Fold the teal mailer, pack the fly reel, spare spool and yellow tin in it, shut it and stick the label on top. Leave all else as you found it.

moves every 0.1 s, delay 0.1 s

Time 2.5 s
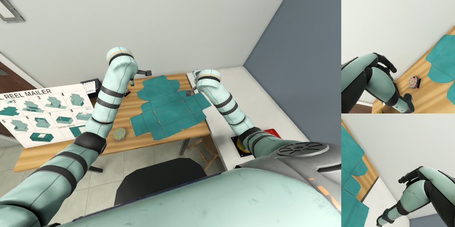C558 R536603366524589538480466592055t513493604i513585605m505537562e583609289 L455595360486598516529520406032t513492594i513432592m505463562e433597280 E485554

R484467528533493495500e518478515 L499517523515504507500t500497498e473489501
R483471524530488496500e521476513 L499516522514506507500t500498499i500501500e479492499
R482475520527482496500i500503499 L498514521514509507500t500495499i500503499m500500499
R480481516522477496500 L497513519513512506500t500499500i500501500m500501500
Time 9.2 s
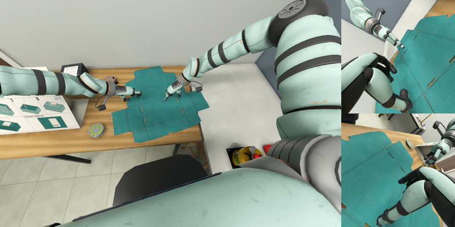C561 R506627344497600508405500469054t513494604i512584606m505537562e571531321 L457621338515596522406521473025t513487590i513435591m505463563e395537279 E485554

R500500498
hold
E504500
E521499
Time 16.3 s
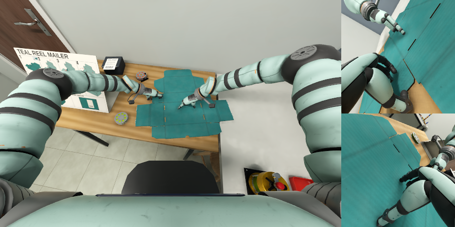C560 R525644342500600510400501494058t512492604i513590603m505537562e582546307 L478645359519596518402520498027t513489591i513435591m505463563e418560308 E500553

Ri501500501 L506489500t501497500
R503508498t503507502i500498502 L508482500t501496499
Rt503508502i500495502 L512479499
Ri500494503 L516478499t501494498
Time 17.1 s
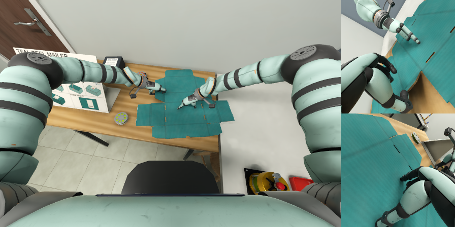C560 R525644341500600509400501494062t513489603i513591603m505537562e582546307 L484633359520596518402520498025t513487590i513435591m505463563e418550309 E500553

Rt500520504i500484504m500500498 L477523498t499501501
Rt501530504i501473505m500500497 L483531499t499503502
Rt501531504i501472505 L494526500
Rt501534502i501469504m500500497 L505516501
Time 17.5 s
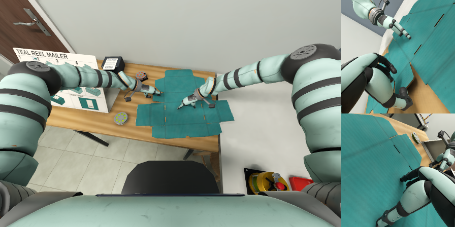C560 R524644341500600509400501494059t512491604i512590604m505537561e582546307 L476640359520596518402521498023t514485590i513435591m505463563e414556307 E500553

Rt501527502i501474503m500500497 L514506501
Rt501518502i501484503 L516499501
Rt502510501i502492501m500500497 L516495501
Rt502505501i502497501 L515491502
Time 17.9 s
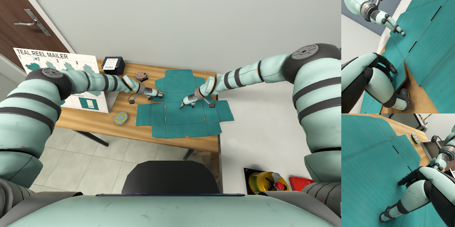C560 R524643342500600510400500494045t511500606i511579607m505537557e582545307 L479644359520596518402521498024t514486591i513435591m505463563e417560308 E500553

Rt502503500i502500500m500500498 L516486502
Rt501501500i501501500m500500498 L517482502
Rt501499500i501503499m500501499 L517482502
Rt501499500i501505499m500500501 L520485502t499500499
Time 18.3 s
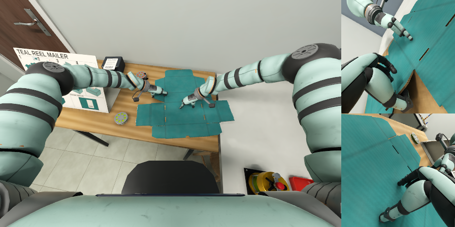C560 R524643342500600510400500494046t511499605i512578607m505537555e582545307 L486639359520596518402521498025t514487591i513435591m505463563e421556309 E500553

Rt501498500i501506499m500500502 L524489502
Rt501497500i501507499m500500503 L526494502
Rm500500503 L526499503
Ri501504499 L525505503
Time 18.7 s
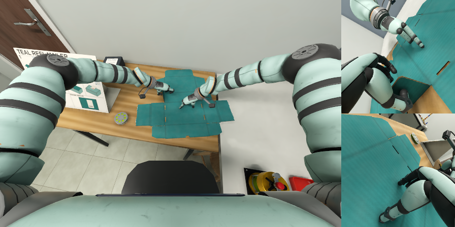C560 R524643342499600510400500494047t511498606i511580606m505537556e582546307 L496634360520596518402521498025t513487590i513435591m505463563e427553311 E500553

Rt502499500 L523510502
Ri501503499m500500501 L520513501t501500500
Rt502499500i501504499m500500501 L515515501
Rt502498500 L511514501
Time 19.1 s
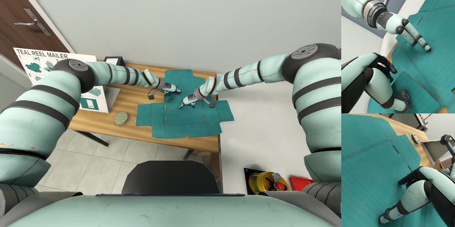C560 R524643341500600510400500494049t511497605i512581606m505537558e582545307 L506638360520596518402521498025t513487590i513435591m505463563e436557311 E500553

Rt502500500i501503499 L508513501t501499500
Ri501502500 L504509501
Rt502500500 L502504500
Rm500500499 L501496500
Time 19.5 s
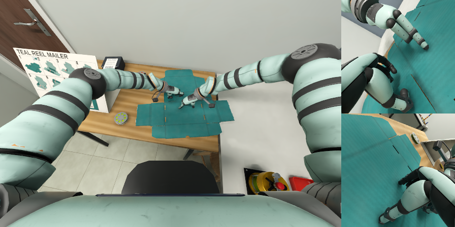C560 R524643342500600510400501494049t511497605i512582606m505537559e582545307 L509643361520596518402521498025t514486590i513435591m505463563e440562311 E500553

Rt502500500 L500486501
R503507499t502499500i501503499 L496471501
R502500499t502498500m500500501 L492458500
R502495494 L489462490t499501501
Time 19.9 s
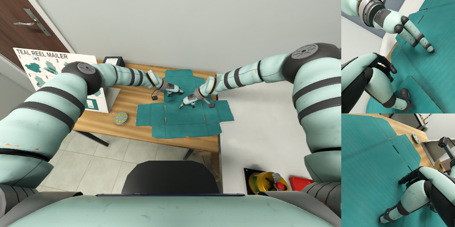C560 R524643341500600509400501494049t511498605i512583606m505537558e581545307 L509637361520596518402521498024t514486590i513435591m505463563e437556311 E500553

R502490486m500500502 L487479473
R502488474t500497499m500500503 L483494458
R502492463m500500503 L477502448
R502499465 L473506444
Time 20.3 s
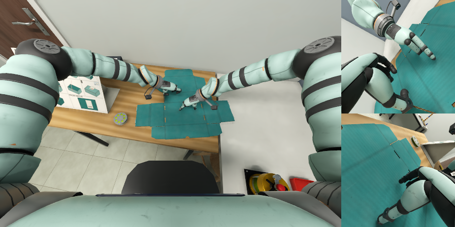C561 R525640334499600509400500494053t513495605i512585605m505537560e585540304 L502627349520596519402521498025t514487591i513435591m505463563e424544309 E500553

R501506475t500499500 L471509444
R500509486 L470512446
R501511494 L469514447
R500510498 L471515450
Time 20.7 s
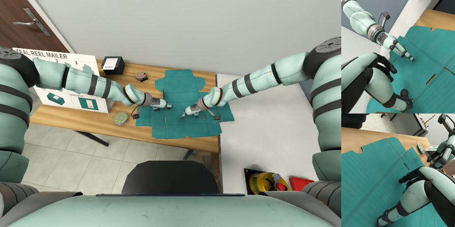C561 R525642324499600509400500494055t512493604i512585605m505537562e588540303 L490631326520596519402521498025t513487591i513435591m505463563e405546303 E500553

R500509499 L474515455
R501510500 L479516465
R501510500t502502501 L486517477
Ri502500501 L492514487
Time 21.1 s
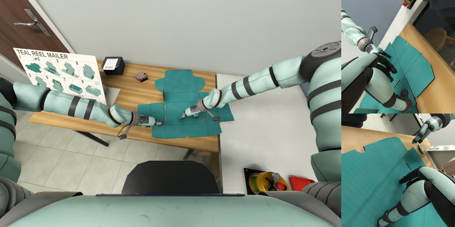C560 R525643324499600510400499494056t511492604i511585605m505537562e589543304 L478637308520596519402521498025t513487591i513435591m505463563e391554294 E500553

Rt503503501i503501501
hold
Ri503501500
Rt503504501
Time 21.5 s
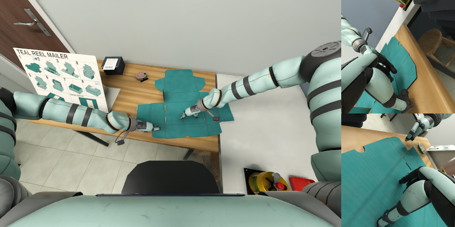C560 R525643324499600509400499494056t512492604i512584605m505537562e589542304 L476641305520596518402521498025t513487591i513435591m505463563e389557291 E500553

L501503501
Rt503505502i503502500 L502511502500501501500
L503513502
Rt503506502 L504509502
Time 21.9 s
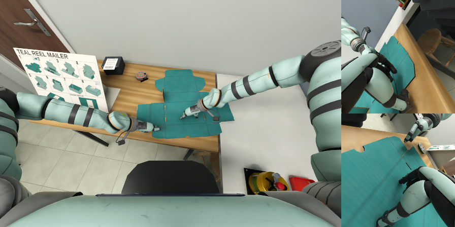C560 R525643324499600510400500494056t512491604i512584605m505537562e589542304 L477644305520596518402520499025t513487591i513435591m505463563e390559292 E500553

L506504501
Ri503501500 L510503501
Rt503506501 L512503501
L512503501
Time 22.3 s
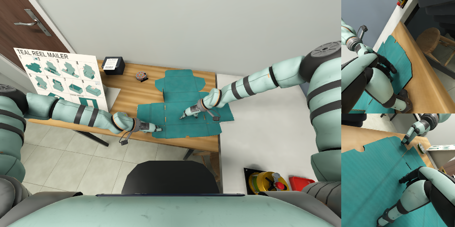C560 R526643325499600510400499494056t512492604i512585605m505537562e589543304 L479646306519596518402519499025t513487590i513435591m505463563e393561294 E500553

L509502501t501500500
L506500501
Rt503508502 L506496501t501497500
L506490500
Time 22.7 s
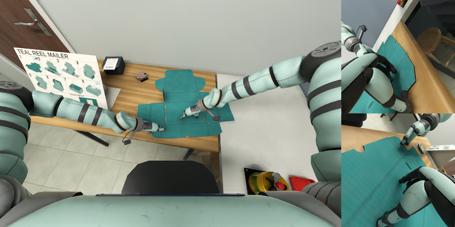C560 R526643325499600510400499494057t512491603i512585605m505537562e589543304 L482645306518597518402519499027t513489591i513435591m505463563e395561296 E500553

Rt503509503i503502500 L508483500t500495499
Rt503510503 L511479500t500494498
L516478500t500492497
L520479500t500491496
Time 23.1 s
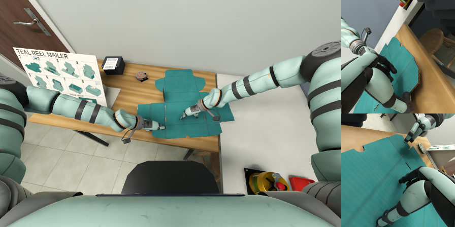C560 R526643324499600509400499494056t513492604i513585605m505537562e590542304 L483639306519596518402520499030t514492592i513435591m505463563e396556297 E500553

Rt503510503 L513484500t499489496
L497491500499501499500t500490496
L483505499t501494498
Rt504510502 L477523499t501501501
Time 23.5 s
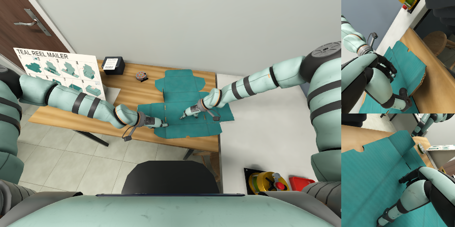C560 R525643324499600509400499494056t512493604i513586605m505537562e589542304 L485632306519597518402519499022t513483589i513435591m505463563e396549298 E500553

L482530499t500504502
L494525500t499505502
Ri502500500 L505515500
L513506500
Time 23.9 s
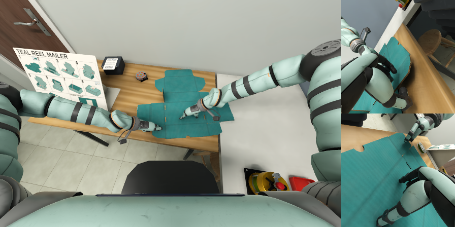C560 R526643325500600510400500494056t513492604i513586605m505537562e589542304 L479643306520596518402520499023t514485590i513435591m505463563e392559293 E500553

L516499501
Rt504511502 L516495501
Ri502500500 L515490501
L515485501
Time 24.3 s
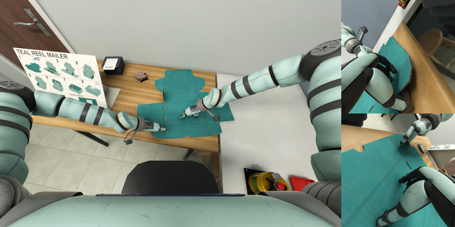C560 R526643324500600510400500494056t513492604i513585605m505537562e588542304 L485644306520596518402520499025t513487590i513435591m505463563e396561296 E500553

Rt504512503 L517482501t501500500
Rt503513503 L518483501
L521486501
Ri501500499 L524489502
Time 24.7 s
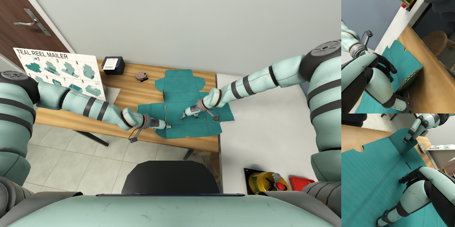C560 R526643324499600510400500494056t513492604i513585605m505537562e588542304 L492637306520596518402520499026t514487590i513435591m505463563e402556301 E500553

Ri501500499 L526493502e524496513
Rt503513503i501501499 L526498502t500499500e525501512
Rt504514503i502502499 L525504501e523508509
Ri502502499 L523509501e521513506
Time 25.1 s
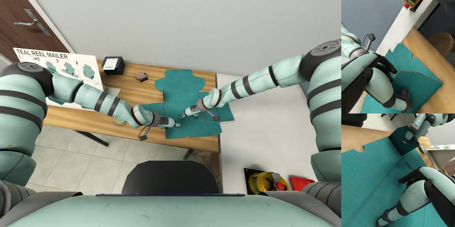C560 R526643324500600510400500494056t512492604i513585605m505537562e588542304 L502635307519597517402520499026t514487591i513435591m505463563e411555306 E500553

Ri502503499 L518513501e518515504
Ri502503498 L514515501
Ri502503498 L510514501t499499500
Ri502504498 L507512501
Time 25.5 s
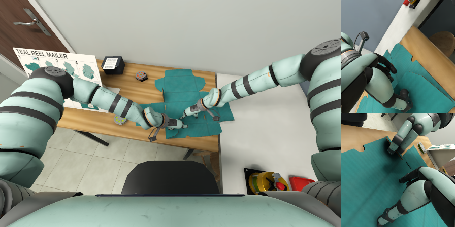C560 R526643324500600510400501494055t512493604i513586605m505537562e588541304 L511640307519597517402520499025t514487590i513435591m505463563e420561308 E500553

Rt504513502i502504498 L504509500
Ri502504498
Ri501505497 L500498500
L500487501t502501501
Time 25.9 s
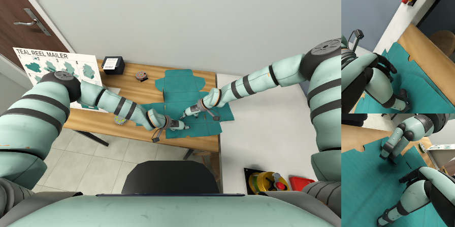C560 R526643325500600510400501494056t512493604i513586605m505537562e588541305 L513643307519597518402520499024t512486590i513435591m505463563e422563308 E500553

Ri502505497 L497471501
Ri501505497 L492457500
Ri501505497 L491462499t500501500
Ri501505497 L495482499
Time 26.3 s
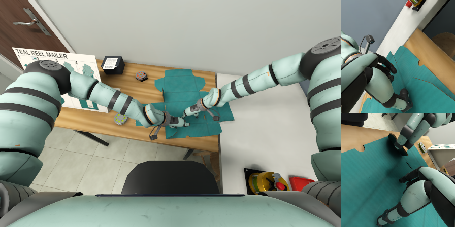C560 R526643324501600510400501494056t512494604i513587604m505537562e587541304 L511631307520596518402520499025t514486591i513435591m505463563e419553309 E500553

Ri502506497
Ri502506497 L500499501
Rt505513503i502506497
Ri502506497
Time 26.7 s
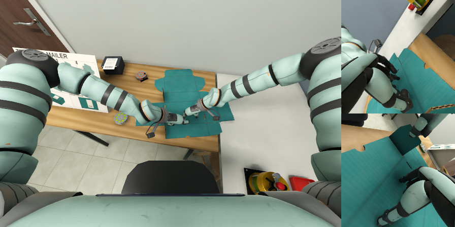C560 R526643324501600510400501494056t512494604i513587604m505537562e587541304 L510627307520596518402520499025t513487591i513435591m505463563e418549309 E500553

Ri502506497
Ri502506497
Ri502506497
R499508499t505512502i502506497 Lt499503500i499497500
R501502499i502506497 Lt499508504i499491505
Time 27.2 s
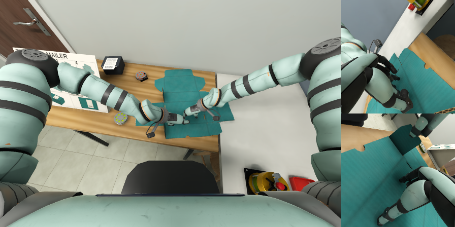C560 R526643324501600510400501494055t512494605i513588604m505537562e587541304 L510627307520596518402520499025t513487591i513435591m505463563e418549309 E500553

R503495498499501501500t505511502i502506497 Lt499512510i499486512
R502487498i501505497 Lt500514513i500483513
R503480498t502504500i499499500 Lt500512510
R515481496501500502500t497493499i498496501 Lt503507505
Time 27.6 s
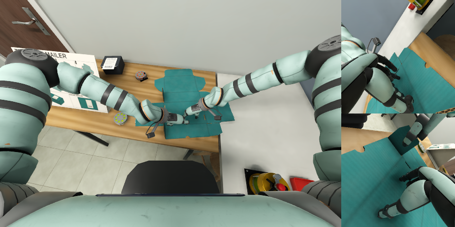C561 R527640323500600509400501495047t517504606i515590604m505537562e588538302 L510627306520597517402520499044t513498600i512419603m505463563e418548307 E500553

R529487494501499503500t496490498i498496501 L501499501500500501500t500504501
R542492490501499505500t496490498 L507500516497499506500
R550495485502499507500i500501500 L512502531495498511500
R553499482503499508500 L514508535494498512500
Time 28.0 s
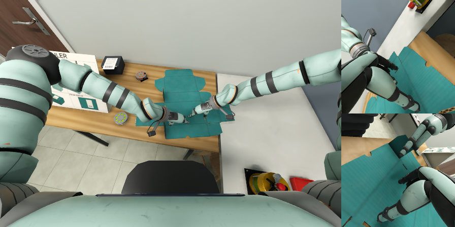C561 R539634321496599510400496494051t514496605i513583606m505537562e602535295 L511627309516597516401516498054t513507604i513416605m505463563e423545309 E500553

R552503479503499508500 L513515531495498511500
R544506480502499508500 L507518521498498507500
R534508483502499507500 L502517510499499503500
R521512487501499504500 L498510503
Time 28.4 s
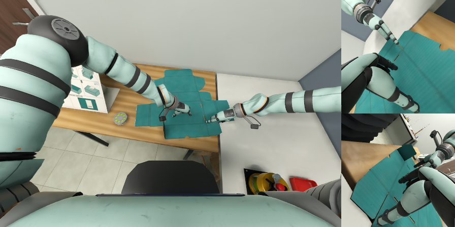C561 R559636312483597515402484492054t513494604i513585605m505537562e620541275 L515633322500600509400501495054t513507604i513416605m505463563e443535311 E500553

R513513492501500502500 L498503500
R506508496
R502502498
R500500499500500500500
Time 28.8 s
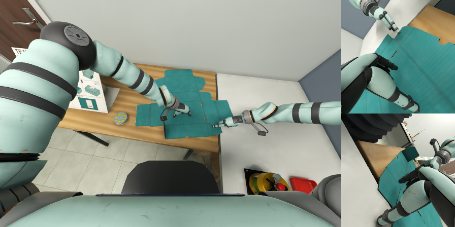C561 R567641309479596517402480491054t513494604i513585605m505537562e625546269 L516636323500600508400500495054t513507604i513416605m505463563e446537311 E500553

hold
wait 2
Rt501499500
L498499499
L497499498
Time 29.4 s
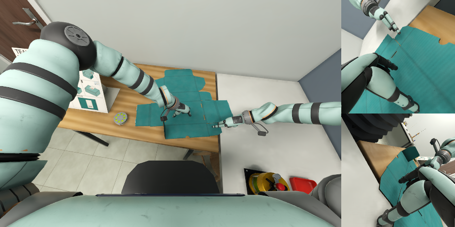C561 R567641309479596516402480491054t513494604i513585605m505537562e624546269 L516636323500600508400500495054t513507604i513416605m505463563e446537311 E500553

hold
L499499499
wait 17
Rt500499500
hold
hold
hold
hold
hold
hold
hold
Rt501499500
hold
hold
hold
hold
hold
hold
hold
hold
R498494499t501501500i500499500 L499502498
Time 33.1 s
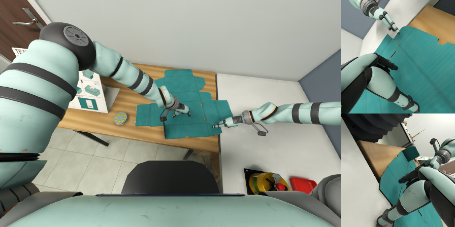C561 R567641309479596516402480491055t513493604i513585605m505537562e624546269 L515637323500600508400500495054t513507604i513416605m505463563e445537311 E500553

R498491498t500505498i500494497 L499506498
R498492498t500510494i500489490 L499508498501501500500
Rt499512488i500488487 L498508498
Rt500512487i500490488 L499509499500500500500
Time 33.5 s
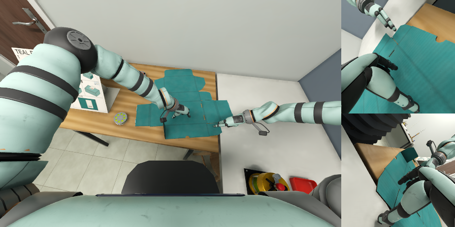C561 R567639308479596516402480492046t513498603i513577603m505537562e625544268 L515639323500600509400500495054t513507604i513416605m505463563e445540311 E500553

R499499499t500510491i500495494 L499510499
R499500499t500504499i500497499m500500499 L499508499
R499501499t500499500i500500499m500499500 L499507499
R499502500t500503499i500498500m500499500 L499509499
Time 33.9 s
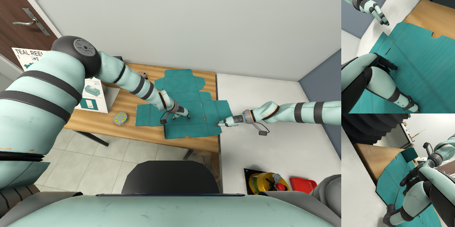C561 R567639308478596516402480491028t513511592i513568592m505537562e625545268 L515643323500600509400500496055t512507604i512415605m505463563e445543311 E500553

R500502501t500510497i501493498m500500499 L498510500
R500502501t499500498i500498500m500501500 L498511500t502498501i502499500
R499502501t500500499i500499500
R499501501m500500501
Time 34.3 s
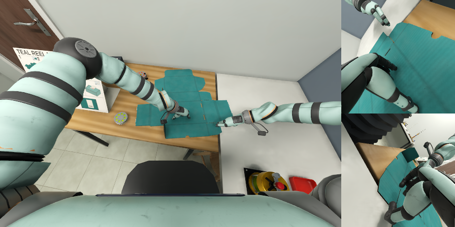C560 R567640309478596517402480491021t513516591i514563591m505537561e625546270 L515643324500600509400501495056t511508604i511416605m505463563e445544312 E500553

Ri500501500 Lt503497501i503499500
Lt502497501i502502501m500500499
Lt501493502i501507502m500500498
Lt501489502i501510502m500500497
